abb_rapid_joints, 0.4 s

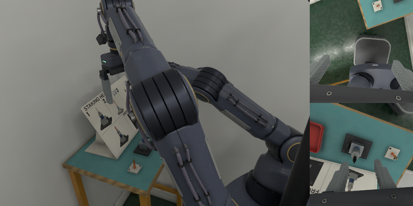R joints -45 66 -68 48 38 91 133, 594 -40 233, 0 0 -100, -74 67 0, 44. L joints -23 15 6 62 -21 112 22, 409 177 465, 0 0 -100, 0 -100 0, 110. Torso joints 481. Base. Camera -82 493 736, 67 -57 -47, -67 -74 -5
T_ROB_R: MoveAbsJ [-44.7,66.4,-67.9,48.4,38.0,90.7,132.7], vmax, fine, tool0;
T_ROB_R: g_MoveTo 44.4;
T_ROB_L: MoveAbsJ [-22.6,14.6,5.7,61.5,-20.6,112.4,21.7], vmax, fine, tool0;
T_ROB_L: g_MoveTo 110.0;
Set_torso [480.9];
Set_base [0.0,0.0,0.0];

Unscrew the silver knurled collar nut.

T_ROB_R: MoveAbsJ [-40.4,73.7,-69.1,44.7,43.7,87.3,148.6], vmax, fine, tool0;
T_ROB_R: g_MoveTo 36.4;
Set_base [-0.2,-0.1,0.0];
